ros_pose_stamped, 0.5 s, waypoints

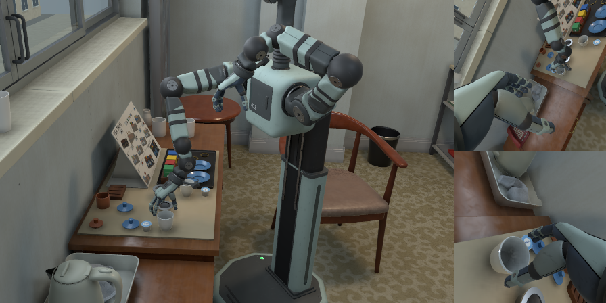R 457 -109 711, 1 0 -100, 100 1 1, 77, tips 12 -5 105, 20 84 106, 5 84 105, -8 34 55. L 333 158 1200, -12 13 -98, -64 75 17, 70, tips 13 2 105, 17 -81 105, 3 -81 105, -11 -81 102. Base. Camera 1013 1326 1678, -45 -79 -42, -88 48 4
right_pose: {position: {x: 0.4567, y: -0.1086, z: 0.7112}, orientation: {x: 0.702, y: 0.712, z: 0.001, w: 0.003}}
right_gripper: {position: 0.0768}
right_thumb: {thumb_x: 0.0124, thumb_y: -0.0054, thumb_z: 0.1046}
right_index: {index_x: 0.0199, index_y: 0.0841, index_z: 0.1056}
right_middle: {middle_x: 0.0053, middle_y: 0.0838, middle_z: 0.1052}
right_ring: {ring_x: -0.0084, ring_y: 0.0337, ring_z: 0.0554}
left_pose: {position: {x: 0.3331, y: 0.1584, z: 1.2003}, orientation: {x: 0.343, y: -0.935, z: -0.081, w: 0.032}}
left_gripper: {position: 0.0704}
left_thumb: {thumb_x: 0.0125, thumb_y: 0.0022, thumb_z: 0.1047}
left_index: {index_x: 0.0172, index_y: -0.0809, index_z: 0.1052}
left_middle: {middle_x: 0.0035, middle_y: -0.0806, middle_z: 0.1054}
left_ring: {ring_x: -0.0106, ring_y: -0.0811, ring_z: 0.1020}
base: {forward: 0.0000, left: 0.0000, turn_left: 0.000}

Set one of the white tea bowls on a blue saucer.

right_pose: {position: {x: 0.4565, y: -0.1032, z: 0.6813}, orientation: {x: 0.702, y: 0.712, z: 0.001, w: 0.003}}
right_gripper: {position: 0.0767}
right_thumb: {thumb_x: 0.0125, thumb_y: -0.0051, thumb_z: 0.1046}
right_index: {index_x: 0.0199, index_y: 0.0838, index_z: 0.1057}
right_middle: {middle_x: 0.0053, middle_y: 0.0837, middle_z: 0.1052}
right_ring: {ring_x: -0.0083, ring_y: 0.0337, ring_z: 0.0549}
left_pose: {position: {x: 0.3333, y: 0.1587, z: 1.2003}, orientation: {x: 0.343, y: -0.935, z: -0.082, w: 0.033}}
left_gripper: {position: 0.0706}
left_thumb: {thumb_x: 0.0123, thumb_y: 0.0029, thumb_z: 0.1045}
left_index: {index_x: 0.0171, index_y: -0.0809, index_z: 0.1049}
left_middle: {middle_x: 0.0035, middle_y: -0.0805, middle_z: 0.1054}
left_ring: {ring_x: -0.0104, ring_y: -0.0810, ring_z: 0.1021}
base: {forward: 0.0001, left: 0.0000, turn_left: 0.000}
